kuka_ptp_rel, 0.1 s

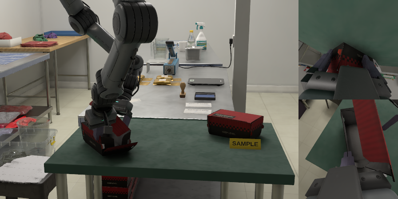R joints -15 47 -71 104 2 -22 -10, 74 -93 73, 14 53 -84, 99 -11 10, 1. L joints 33 10 -88 56 -67 -6 152, 190 15 41, -56 -25 -79, 42 -91 -1, 94. Torso joints 661. Base. Camera -600 -1349 551, 56 79 -24, 81 -58 -1

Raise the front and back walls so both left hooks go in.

R: GRIP(0.0)
